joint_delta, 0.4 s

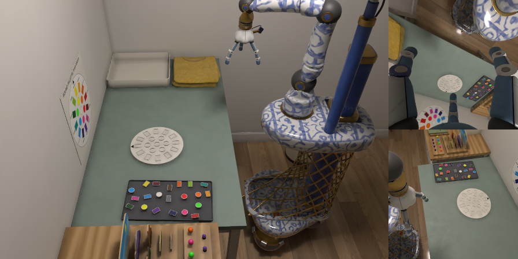R joints 30 -11 10 111 2 80 -110, 341 -91 402, 0 0 -100, 0 100 0, 142, tips 0 -82 147, 71 41 147, -71 41 147. Torso joints 574. Base. Camera 532 1368 1262, 2 -74 -67, -100 -2 0

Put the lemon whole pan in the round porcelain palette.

R500500500500500500501500 B578533510
